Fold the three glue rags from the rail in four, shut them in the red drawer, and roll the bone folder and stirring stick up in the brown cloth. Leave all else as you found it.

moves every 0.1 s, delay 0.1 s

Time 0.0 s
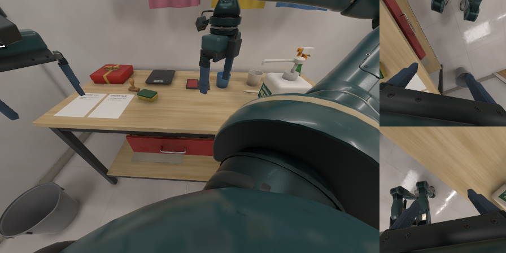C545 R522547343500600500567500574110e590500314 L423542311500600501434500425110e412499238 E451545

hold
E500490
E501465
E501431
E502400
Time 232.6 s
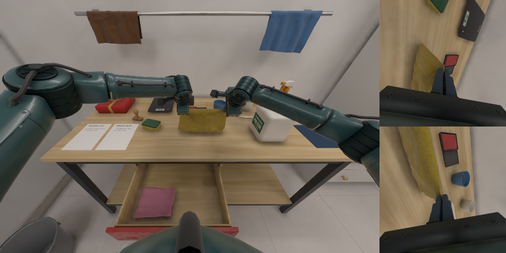C538 R546580382500574567501433574002e603551297 L495581386500574567500433574003e433525309 E500538

R501511486 L499511485
R501512485 L499511485
R501511485 L499511485
R501512485 L499512486
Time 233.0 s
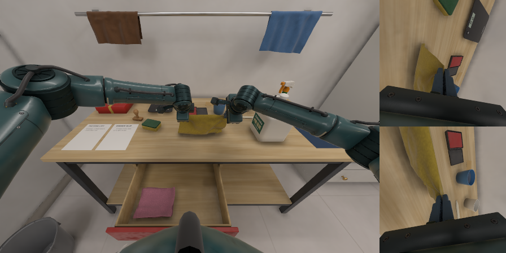C538 R546585377500574567501433574002e606553294 L495585380500574567500433574003e430526309 E500538

R500512486 L499512486
R500512487 L499513487
R501512487 L499513487
R501512486 L499513487
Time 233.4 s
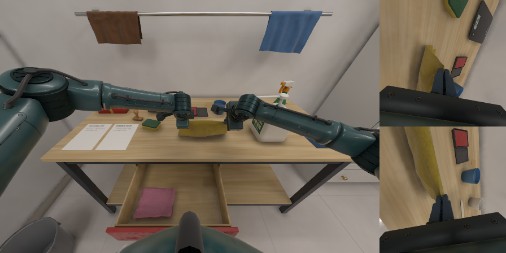C538 R546590371501574567501433574002e608555292 L495590374500574567500433574003e429528309 E500538

R501512487 L499512487
R501512487 L499512487
R501512487 L499512487e500501500
R500513487 L499512488
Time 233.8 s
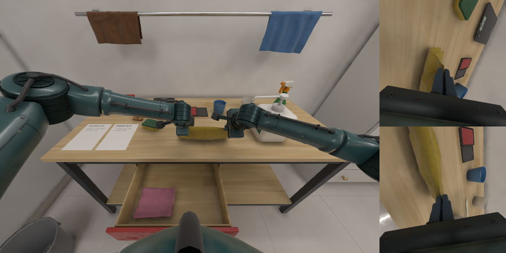C538 R546595366500574567501433574002e610557290 L495595369500574567500433574003e428529309 E500538

R501514488 L499513488
R501514488 L499514488
R501514488 L499515488
R500514488 L499515488
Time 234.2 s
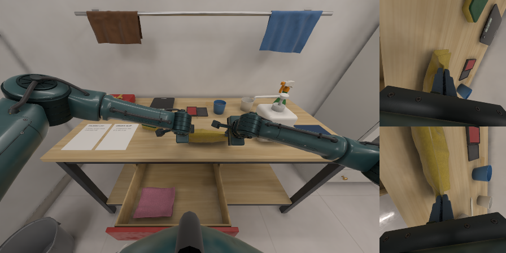C538 R546600360501574567501433574002e612560287 L495600364500574567500433574003e428531309 E500538

R500514488 L499514488
R501514488 L499513488
R501512489 L499512489
R501510489 L499510489
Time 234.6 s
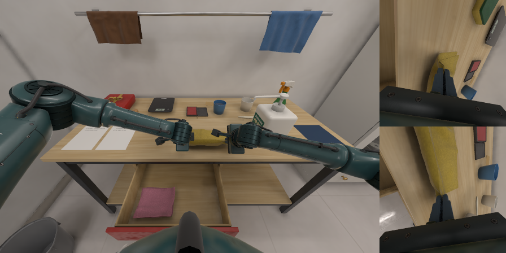C538 R546606356501574567501433574002e613562285 L495606359500574567500433574003e428534310 E500538

R501509489 L499509489
R500508488e504500496 L499509489
R500508489 L499508489
R501507490500500500500 L499507490
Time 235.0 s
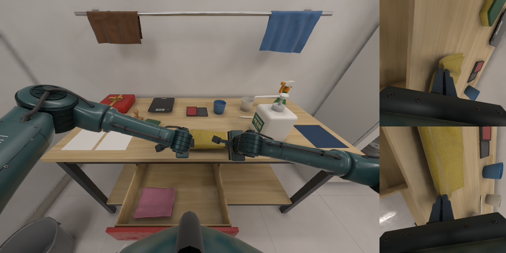C538 R546609351501574567501433574002e614563284 L495610354500575567500433575003e428536310 E500538

R501507490 L500507490
R501506490 L500506490
R501505490 L499505490e502500500
R501504490 L499504490e502499500
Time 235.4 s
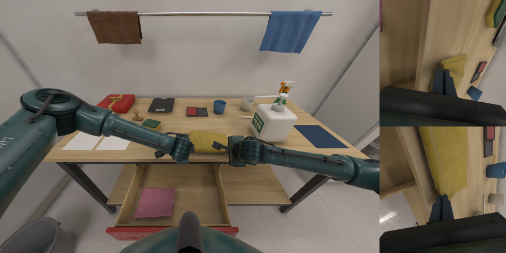C538 R546612347500574567501433574002e615565282 L495612350500575567500433575003e428537310 E500538

R501503491 L499503492
R501502494 L499502495
L500502497
hold
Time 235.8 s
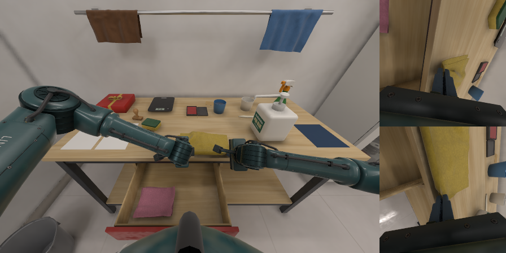C538 R546612344500574567501433574002e616564281 L495612347500574567500433574003e428536310 E500538

hold
hold
R500500500500500500521 L499500500500500501520
hold
hold
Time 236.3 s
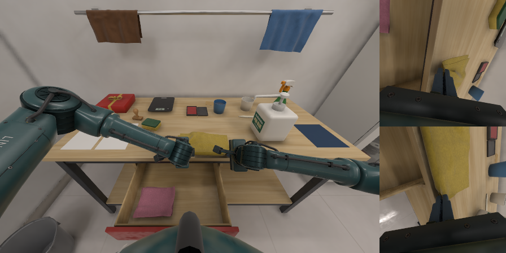C538 R546612344500574567501433574011e616564281 L494612347499574567500433574009e429536310 E500538

hold
hold
hold
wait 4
R500500498 L501501498
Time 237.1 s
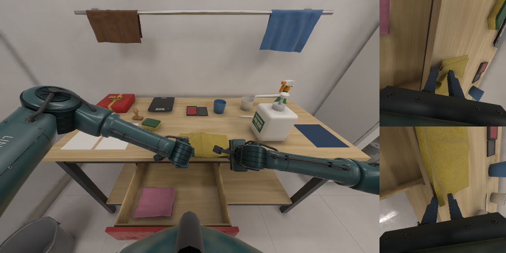C538 R546612344500574567501433574023e616564281 L494612347499574567500433574023e429536310 E500538

R500499495 L501501495
R501500492 L500501492
R501500489 L500500489
R500500487 L500500487
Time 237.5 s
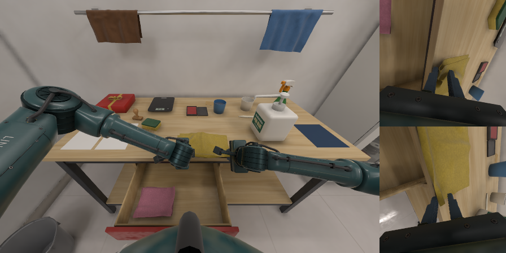C538 R546612341500574567501433574023e617564280 L495612345499574567500433574023e429536310 E500538

R500499488 L500499488
R500499490 L500499489
R500499493 L500499491
R500499495498499499500 L499499491499499499500
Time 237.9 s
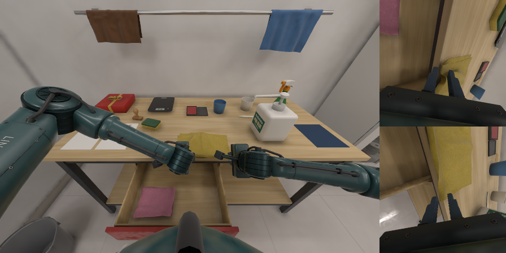C538 R546611337500574567501433574023e618565278 L495612340499574567500433574023e429536310 E500538

R501498497496497497500 L499498492496496497500
R503494498493494496500 L497495492494494496500
R506490499490491495500 L495491492492492495500
R509485500489490494500 L493486492491491494500
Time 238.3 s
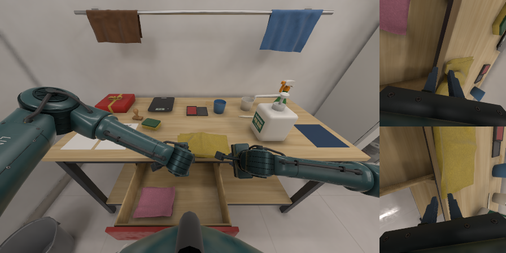C538 R547610335500579561493439579023e619561279 L494610336499578562493438578023e426536309 E500538

R511480500488490493500 L491482493490490493500
R514476501488490493500 L489479494490490493500e482487493
R516473503488490494500 L488477494490490494500
R516474503490491494500 L489477495491491495500
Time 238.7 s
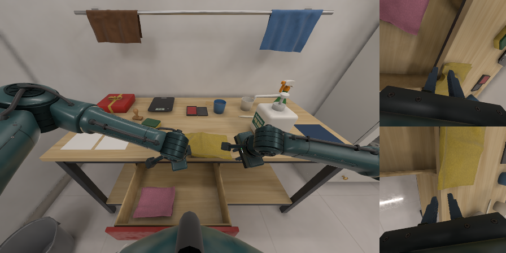C538 R552601335499588547476454586023e621553279 L490603333499586550476451584023e418531307 E500538

R512479503492493496500 L490482497493493496500
R508486503495495497500 L493488499495496497500
hold
R501499500
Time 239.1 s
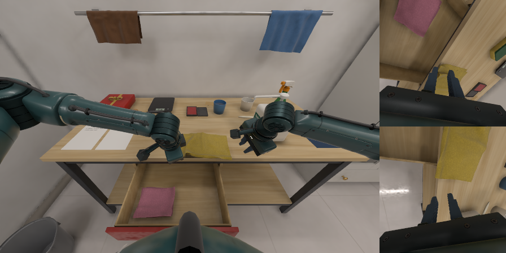C538 R557594337500593538466465587023e621549279 L486596332500591542467460586023e413529304 E500538

L500500500
hold
R498500503499498500532 L501500500500498499532
R496500507498496499500 L502500501499495498500
R492501513497492498500 L505501502498492497500
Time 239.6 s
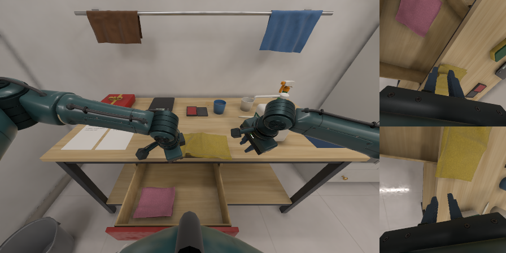C538 R556594337500593537464466587029e620549280 L486596332500591542465461585030e414530305 E500538

R489501518495488497500 L507501502497488496500
R487502521494486496500 L509502503497486495500
R486502521494485496500 L510502504497486495500
R485502520495485496500 L510502504497486495500
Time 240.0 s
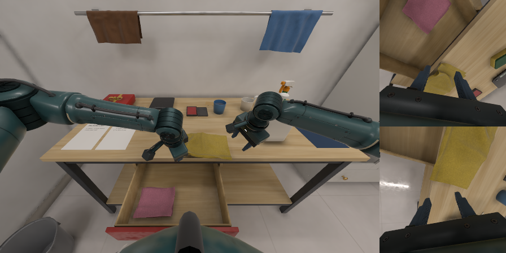C538 R552594345498596530448474582055e613549288 L489597333498593538448467579055e418532306 E500538

R484502520495485496500 L511502504496485495500e511502504
R484502520494485496500 L512502505496485494500
R484503519494485497500 L513502506497486494500
R483503518495485497500 L513502506497486495500
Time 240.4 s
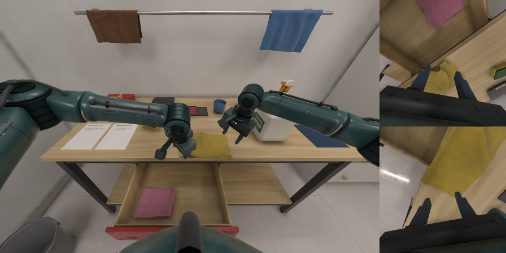C538 R545594353498598520430484570055e603548297 L494597335498595532430476568055e422533308 E500538

R483504517495485496500 L514503505497485495500
R483504517495485496500 L514504506497485495500
R482504517495485497500 L515504507497485494500
R481505516495485498500 L516504507497485495500
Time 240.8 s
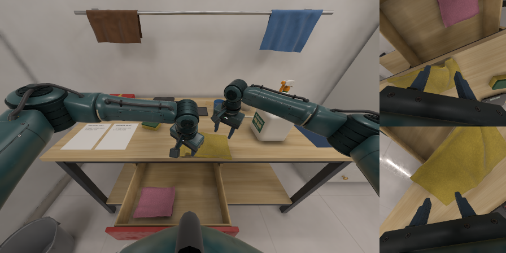C538 R538596361500599512416493554055e591548304 L500598338499596527416484552055e428536310 E500538

R481507515495485498500 L516505508497485496500
R480509515495484499500 L517507509498485496500
R479511515495484500500 L518509509498485496500e521506503
R478514514496484500500 L519510510498485496500
